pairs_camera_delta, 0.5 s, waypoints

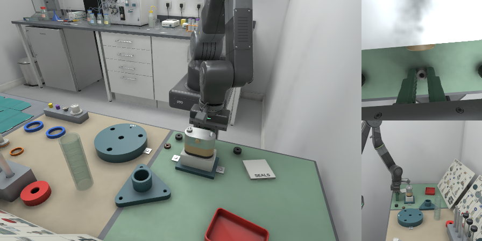R 83 70 661, -2 84 54, -95 -20 26, 15. Base. Camera 1279, 2 -84 -54

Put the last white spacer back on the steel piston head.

position x=+0 y=-64 z=-83 rotation rx=-0.2 ry=-8.6 rz=-5.8 grip=-15
